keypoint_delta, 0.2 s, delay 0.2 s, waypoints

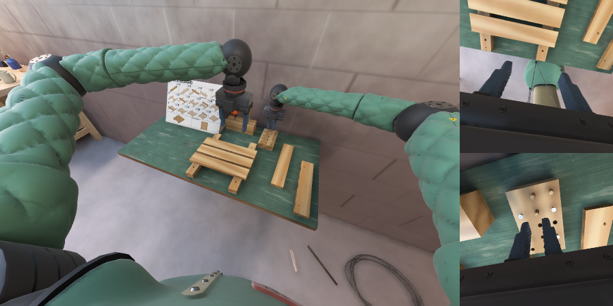R 243 551 746, -1 100 0, 92 1 -39, 19. L 13 326 456, 0 100 0, 91 1 -42, 73. Base. Head 11 45. Camera 641, 0 72 70, 100 0 0

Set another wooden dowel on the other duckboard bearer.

R504508503502500502502500501 L500501500500499501500499501 B500500500 E500500
